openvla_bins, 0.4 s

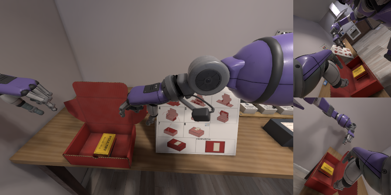R -34 64 334, -27 69 68, -95 -31 -6, 45, tips 15 5 125, 15 87 125, 6 43 75, -10 40 66. L -327 40 351, 32 69 65, -95 25 19, 24, tips 15 -20 124, 15 -74 125, 6 -43 74, -10 -41 66. Base. Head 6 34. Camera 470, 0 -83 -57

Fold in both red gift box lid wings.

129 103 149 141 94 115 67 128 138 128 128 120 128 128 128 128 128 128 128 131 112 149 140 159 140 63 128 128 128 128 128 128 128 128 128 128 128 128 128 128 128 128 128
